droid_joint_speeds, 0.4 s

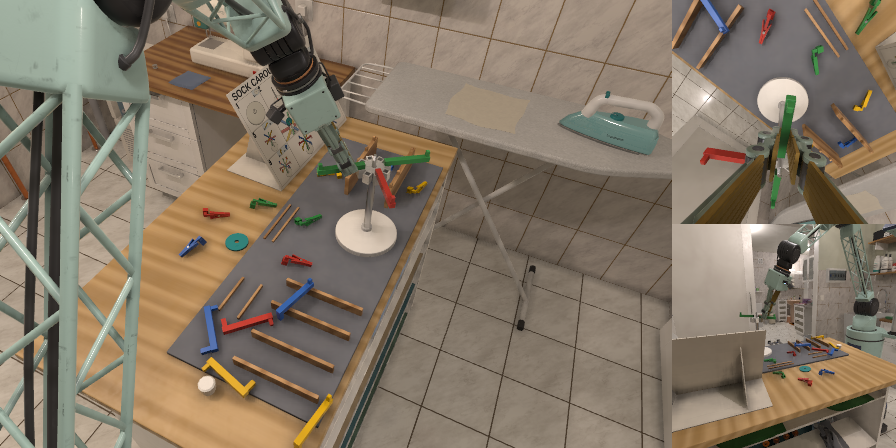R joints -2 28 98 -32 44 -94, 861 -93 1095, 24 -36 -90, 88 47 5, 12. Torso joints 60. Base. Camera 70 -247 1726, 68 15 -72, 24 -97 3

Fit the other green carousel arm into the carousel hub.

[0.00, 0.00, 0.00, 0.00, 0.00, 0.00, 0.86, 0.000, 0.000, 0.000, 0.000]
